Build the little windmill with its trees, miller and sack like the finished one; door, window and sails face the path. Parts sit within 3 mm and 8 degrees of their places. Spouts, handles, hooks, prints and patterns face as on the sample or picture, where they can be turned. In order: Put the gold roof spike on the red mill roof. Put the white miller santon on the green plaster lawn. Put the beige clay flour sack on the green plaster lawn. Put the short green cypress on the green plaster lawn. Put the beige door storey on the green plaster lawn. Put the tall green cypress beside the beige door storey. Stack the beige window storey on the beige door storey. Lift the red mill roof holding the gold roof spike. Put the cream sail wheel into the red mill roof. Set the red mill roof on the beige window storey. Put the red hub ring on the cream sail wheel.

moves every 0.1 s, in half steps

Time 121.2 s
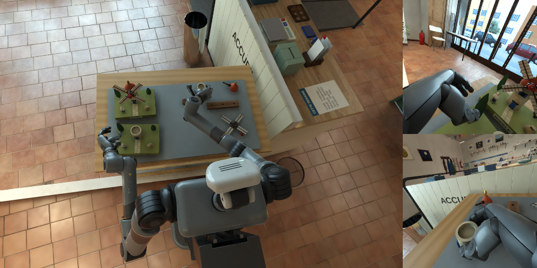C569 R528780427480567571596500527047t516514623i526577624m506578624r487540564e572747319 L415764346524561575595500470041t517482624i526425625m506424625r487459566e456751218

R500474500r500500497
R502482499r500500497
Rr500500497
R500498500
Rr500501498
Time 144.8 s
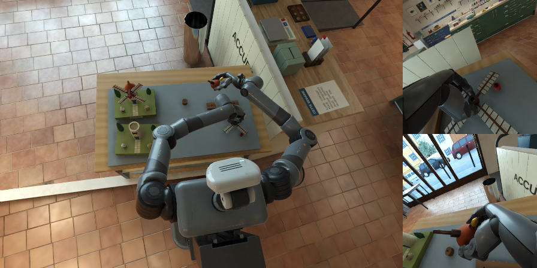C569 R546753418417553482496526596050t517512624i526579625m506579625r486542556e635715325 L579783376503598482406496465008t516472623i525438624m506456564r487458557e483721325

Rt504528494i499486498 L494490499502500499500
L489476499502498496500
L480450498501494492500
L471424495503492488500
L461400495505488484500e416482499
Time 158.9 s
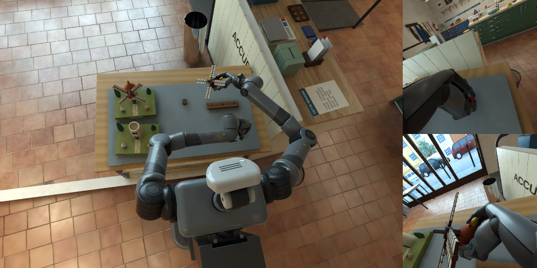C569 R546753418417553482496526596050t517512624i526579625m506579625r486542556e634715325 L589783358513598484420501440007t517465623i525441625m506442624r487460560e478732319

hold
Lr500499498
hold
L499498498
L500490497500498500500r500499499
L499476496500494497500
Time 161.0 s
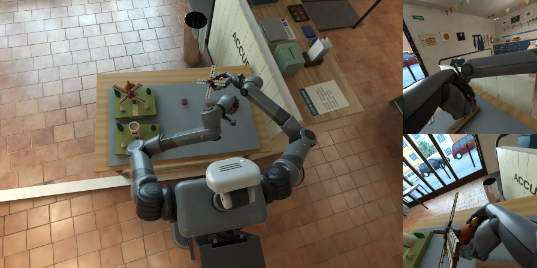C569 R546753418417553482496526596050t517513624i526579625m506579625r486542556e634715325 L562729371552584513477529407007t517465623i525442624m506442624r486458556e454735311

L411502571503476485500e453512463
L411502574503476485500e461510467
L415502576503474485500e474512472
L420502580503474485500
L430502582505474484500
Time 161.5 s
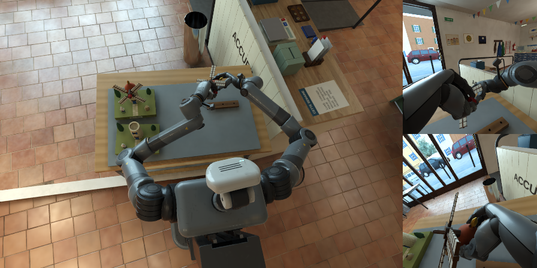C569 R546753418417553482496527596050t517513624i526579625m506579625r486542556e634715325 L538729393559575528504533406007t517465623i525442624m506442624r486458556e445738303

L444506578503476485500
L461512568503480488500
L483514546504486492500
L498514527502492496500
L505512514
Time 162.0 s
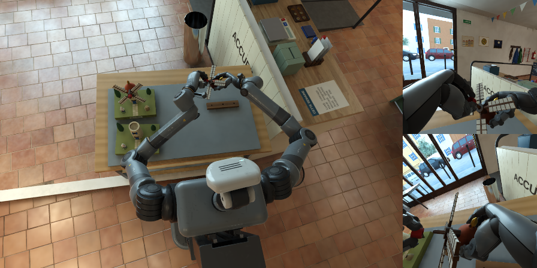C569 R546753418417553482496527596050t517513624i526579625m506579625r486542556e634715325 L529732409561569539521534408007t517465623i525442624m506442624r486458556e450742303

L508508504
hold
hold
hold
hold
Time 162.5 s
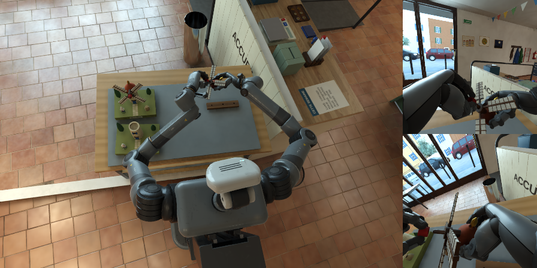C569 R546753418417553482496526596050t517513624i526579625m506579625r486542556e634715325 L530733410561569540522534408007t517465623i525442624m506442624r486458556e451742303

hold
hold
hold
L500500500497500500500
L500500503496502501500
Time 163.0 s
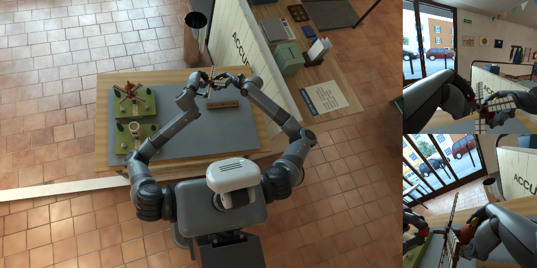C569 R546753418417553482496526596050t517513624i526579625m506579625r486542556e634715325 L530733410561569539522533408007t517465623i525442624m506442624r486458556e451742303

L499500506492506503500e487478515
L499502506491508505500
L501500504491506505500
L500502503494504502500
hold
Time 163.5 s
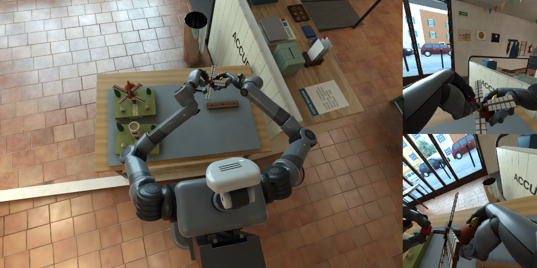C569 R546753418417553482496526596050t517513624i526579625m506579625r486542556e634715325 L530734411561573531516527405007t517465623i525442624m506442624r486458556e449737307

hold
hold
hold
hold
hold
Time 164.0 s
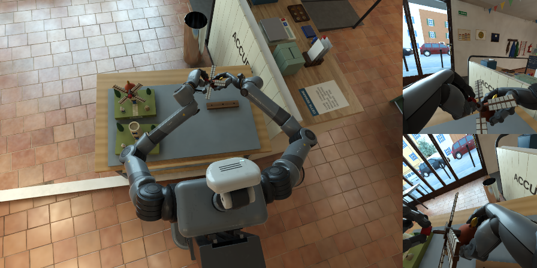C569 R546753418417553482496526596050t517513624i526579625m506579625r486542556e634715325 L530734411561573531516527405007t517465623i525442624m506442624r486458556e449737307

hold
hold
L502500499
L504502499498500501500
L506504501
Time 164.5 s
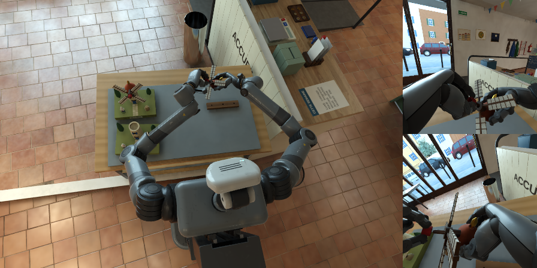C569 R546753418417553482496526596050t517513624i526579625m506579625r486542556e634715325 L530734411561573531516527405007t517465623i525442624m506442624r486458556e449737307

L506506501
L507506502
L507508502
L507508502
L510512503
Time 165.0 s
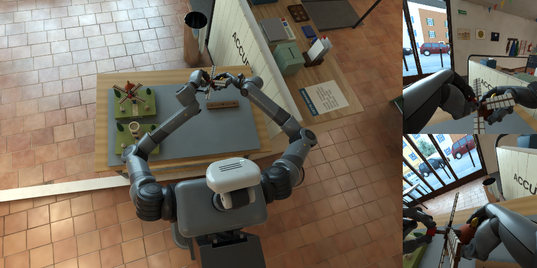C569 R546753418417553482496527596050t516513624i526579625m506580625r486542556e634715325 L532736411561573530516527405007t517465623i525442624m506442624r486458556e450737308

L511516504
L511516504
L511516504
L510514503
L507510502
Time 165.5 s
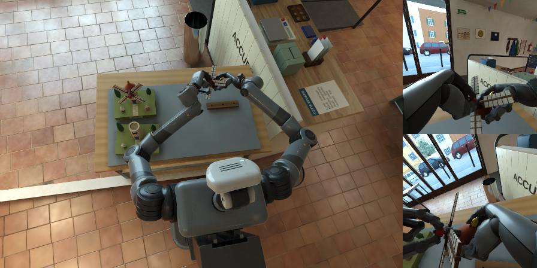C569 R546753418417553482496527596050t516513624i526579625m506580625r486542556e634715325 L535739412561573530516526405007t517465623i525442624m506442624r486458556e453738308

Rt505527495i500486498m499486496
hold
hold
Lt503482494m500510495
hold
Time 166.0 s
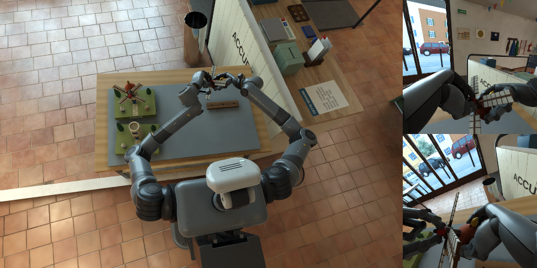C569 R546753418417553482496527596050t517513624i526579625m506580625r486542556e634715325 L535739413561573530516527405007t517465623i525442624m506442624r486458556e453739308

hold
hold
Lt502486496i499507498m500507497
L499502498t501495499i500502499m500502499
L499500498t500501500i500499500m500499500
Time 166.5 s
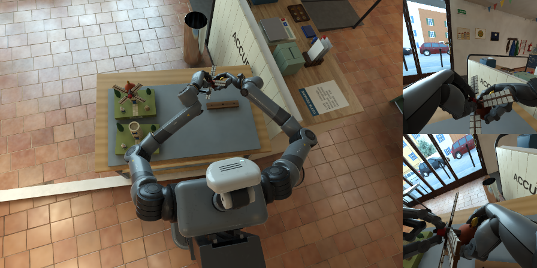C569 R546753418417553482496527596050t517513624i526579625m506580625r486542556e634715325 L535739413561573530516527405008t517466623i525441624m506442624r486458556e453739308

L499500498t500501500i500499500m500499500
Lt500502500i500499500m500498500
L499498498t500502500i500498500m500498500
L499496498t500506500i501494500m500493500r500501502
L493492498t500507500i501491500m500490500r500501505
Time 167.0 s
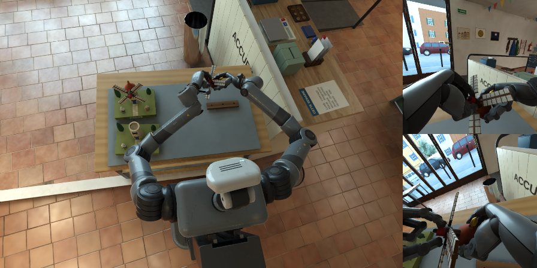C569 R546753418417553482496526596050t518513624i526579625m506579624r486542556e634715325 L534739412561574530516526405018t517471623i525436625m506436624r487458557e453738308

L488484494i501492500m500490500r500501505
L476474488i500496500m500496500r500501506
R499498498 L464466483r500501505e463486491
R496490498502498499500t502528494i500486498m499487497 L447464470499498498500i500501500m500502500r500501504e448486479
R491476495503494498500 L428464460498496497500r500500503
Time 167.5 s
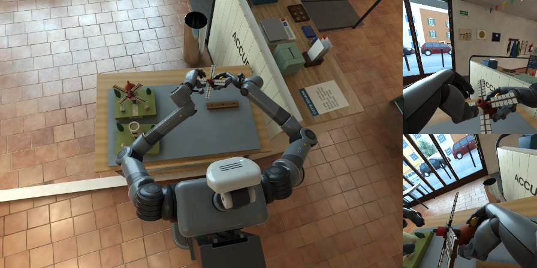C569 R545751418417553482495526596050t518513624i526579625m506579624r486542556e634715325 L524731407561573531517526405028t517475623i526431625m506431624r487460565e445736305

R484450489508486497500 L412470449496494495500
R475428484511480494500 L402476442496494495500
R459416476512474493500e493466521 L394482435495494494500
R444418467514472492500 L393484434497492492500
R427436458514470492500 L392482432497492492500
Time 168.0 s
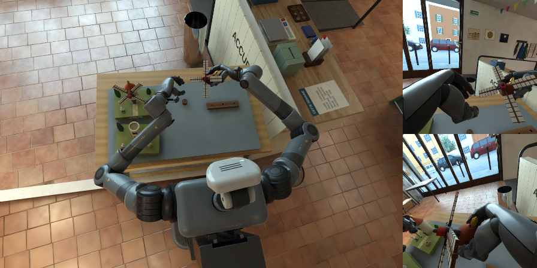C569 R534732411426561471475516596050t518513624i526579625m506579625r486542556e633708329 L496725391563570533526522406028t517475623i526431625m506431624r487460567e426735285

R412462449514472492500 L393482434495492494500e436468401
R402482442514472492500 L394484435494492495500
R395494437514472492500 L394484435495492494500
R393496434512474493500 L393484434495492494500
R392496432514474495500t501527495i500486498m499487497e446498532 L391482435495492494500
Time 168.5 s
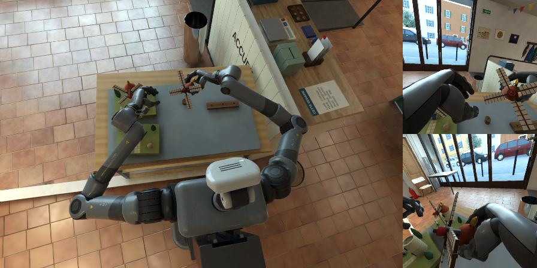C569 R507729394440570461452507587050t518513624i526579625m506579625r486542556e622709337 L466721373564568536534516407028t517475623i526431625m506431624r487460567e413725256

R393496434515474493500 L393482436495492494500
R393498436514474492500 L393482436495492494500
R393498436512474493500 L390482436495492494500
R391498435514472495500 L388482437495492494500
R394498435514474492500 L388482437497492492500
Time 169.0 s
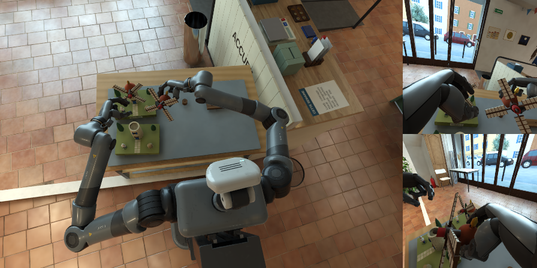C569 R477729376457579458431501572050t516513624i526579625m506580625r486542556e602708346 L437716355565565538542510410028t517475623i526431625m506431624r487460567e415722232

R393498434514474492500e408480518 L389482435497492492500
R395500437515474493500e403478512 L389484435495492494500
R398508437515472493500e401482503 L386482434495490494500
R409526444514472492500e404490494 L387482436495490494500
R419546451514472492500e411498486 L391484438495492494500
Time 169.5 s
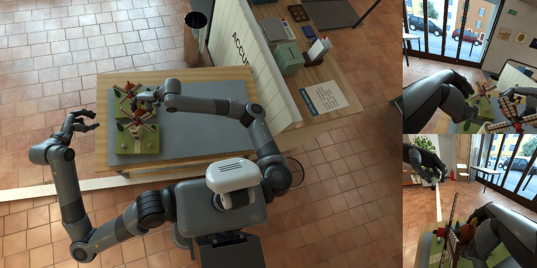C569 R450734359475588460414499551050t516513624i526579625m506580625r486542556e575703347 L407711337566563541551504414028t517475623i526431625m506431624r487460567e421725224

R437562461514476495500e428508482 L404484445496494495500
R455570472510480497500t504528495i500486498m499486497e445514482 L423486456498494497500
R473560485508486497500e459516483 L450490471498496497500
R487546493503492498500e475516487 L474494482499498498500
R498528497 L488496491500498500500
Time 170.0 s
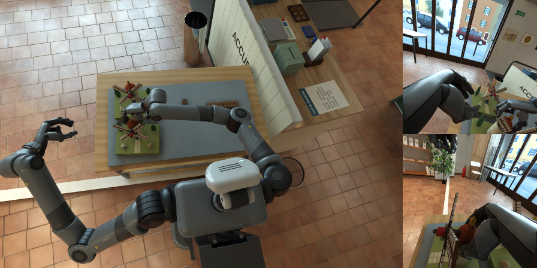C569 R441750353484592463407500538050t517513624i526579625m506579625r486542556e560706343 L391709328566561543554501416028t517475623i526431625m506431624r487460567e420723223

R502514499501500502500
hold
R501500502
hold
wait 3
R500500500
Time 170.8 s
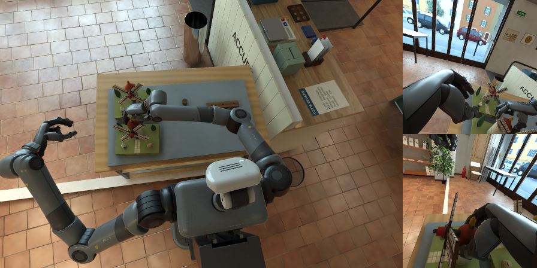C569 R441751354484592464408499538050t517513624i526579625m506579625r486542556e560707342 L391709328566561543554501416028t517475623i526431625m506431624r487460567e420723223

R498504501
R498508501
R500510500499500498500
R500512500
R500512500
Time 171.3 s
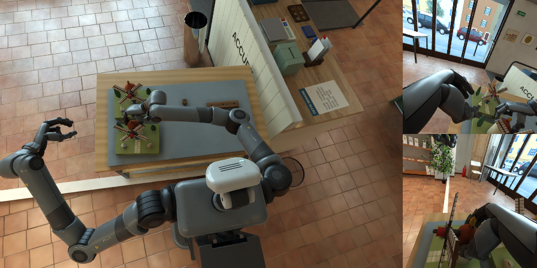C569 R441753354484592463408499538050t517513624i526579625m506579625r486542556e559708342 L391709328566561543554501416028t517475623i526431625m506431624r487460567e420723223

R500508500499500498500
R500504500
hold
hold
hold
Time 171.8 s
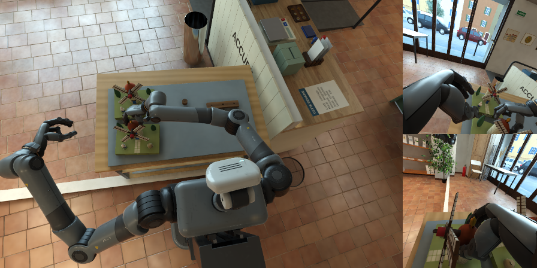C569 R441754354485592463408500538050t517513624i526579625m506579625r486542556e559708341 L391709328566561543554501416028t517475623i526431625m506431624r487460567e420723223

hold
Rt501514498i500493499m499493498
Rt500501500i500499500m500499500
R501498502t500499500i500501500m500501500
Rt500499500i500502500m500502500
Rt500499500i500502500m500502500
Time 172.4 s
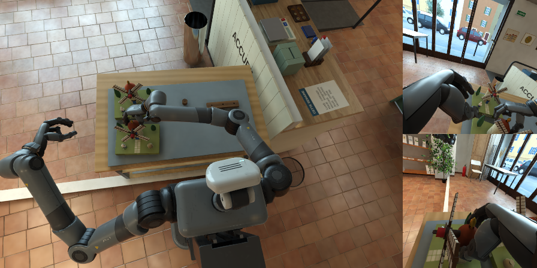C569 R441754354485592463408500538054t517510624i527581625m506581625r486542556e559708341 L391709328566561543554501416028t517475623i526431625m506431624r487460567e420723223

Rt500498500i500503500m500503500
R501494502t500492500i501508500m500508500r500499504
R502486503t500494500m500507500r500498506
R505470509t500496500r500497507
R508454517t500499500i500503500m500503500r500499506
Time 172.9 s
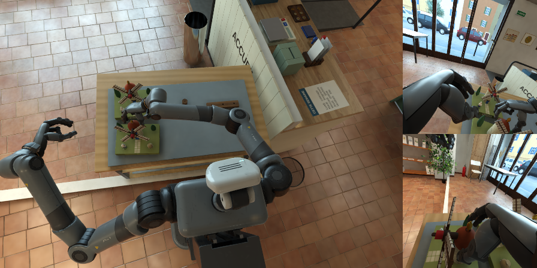C569 R441749356485592463408500538068t517504624i527589625m506589625r487540563e559707342 L391709328566561543554501416028t517475623i526431625m506431624r487460567e420723223

R513438530t500497500i500504500m500504500r500500504
R516430541r500501503
R520432548
R518440547
R514458535
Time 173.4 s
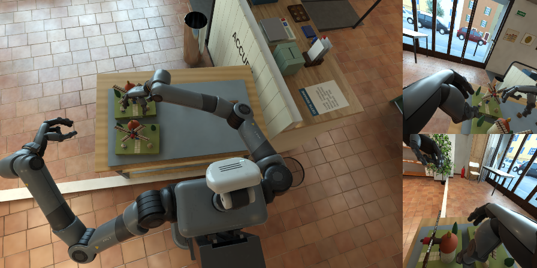C569 R446732367485591463408500538075t517501624i528592625m506593625r487541566e560699344 L391709328566561543554501416028t517475623i526431625m506431624r487460567e420723223

R509478521
R506490511e504488502
hold
R500500500
hold
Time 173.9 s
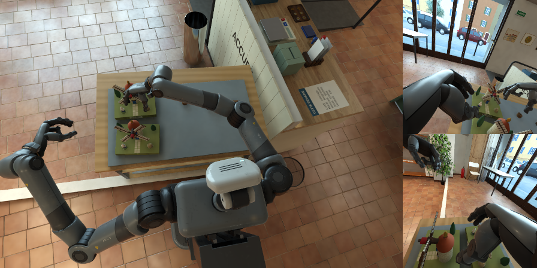C569 R447730369485591463408500538075t517501624i528592625m506593625r487541566e560696345 L391709328566561543554501416028t517475623i526431625m506431624r487460567e420723223

hold
hold
hold
hold
hold
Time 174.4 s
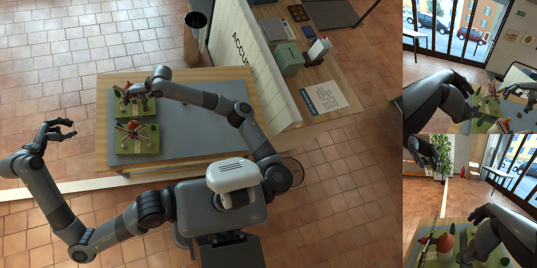C569 R447730369485592463408500538075t517501624i528592625m506593625r487541566e560696345 L391709328566561543554501416028t517475623i526431625m506431624r487460567e420723223

hold
hold
hold
hold
hold
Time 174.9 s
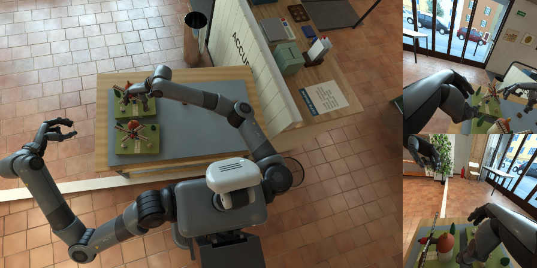C569 R447730369485592463408500538075t517501624i528592625m506593625r487541566e560696345 L391709328566561543554501416028t517475623i526431625m506431624r487460567e420723223

done
